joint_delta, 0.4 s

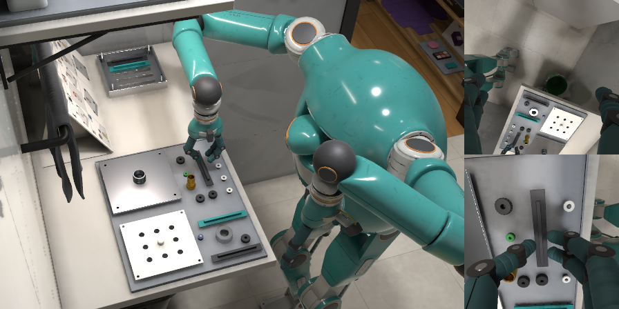R joints 76 65 -61 131 -94 92 87, 347 -177 63, 0 -1 -100, -99 10 0, 12, tips 0 -15 145, 12 14 146, -12 14 146. L joints 112 96 -64 115 -58 110 66, 339 320 319, -1 0 -100, 96 26 -1, 126, tips 0 75 145, 12 -74 147, -12 -74 147. Torso joints 468. Base. Camera 849 885 1350, -33 -59 -74, -90 42 6

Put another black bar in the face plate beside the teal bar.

R499497500500498498501501t500500500i500500500m500499500 L500500500500500499499500 B500500500
